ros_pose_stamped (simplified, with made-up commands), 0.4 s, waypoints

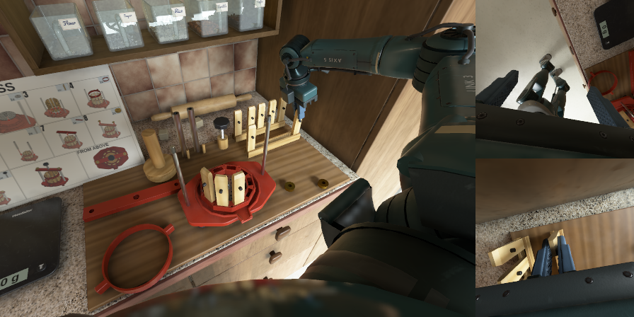R 450 -575 1015, -3 -30 -95, -99 16 -2, 10. L 282 281 1244, 0 0 -100, 65 -76 0, 110. Base. Head -38 45. Camera 94 -50 1409, 56 -44 -70, -61 -79 0
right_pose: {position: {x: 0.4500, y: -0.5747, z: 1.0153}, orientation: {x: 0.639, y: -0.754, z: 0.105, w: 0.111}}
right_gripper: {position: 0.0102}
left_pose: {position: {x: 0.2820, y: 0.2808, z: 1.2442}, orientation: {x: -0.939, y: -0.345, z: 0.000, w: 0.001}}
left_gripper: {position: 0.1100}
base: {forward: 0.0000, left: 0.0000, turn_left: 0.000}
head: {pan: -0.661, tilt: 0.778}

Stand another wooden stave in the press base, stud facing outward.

right_pose: {position: {x: 0.4508, y: -0.5247, z: 1.0753}, orientation: {x: 0.539, y: -0.829, z: 0.087, w: 0.121}}
right_gripper: {position: 0.0002}
left_pose: {position: {x: 0.2822, y: 0.2802, z: 1.2440}, orientation: {x: -0.939, y: -0.343, z: 0.002, w: 0.001}}
base: {forward: 0.0007, left: -0.0001, turn_left: 0.000}
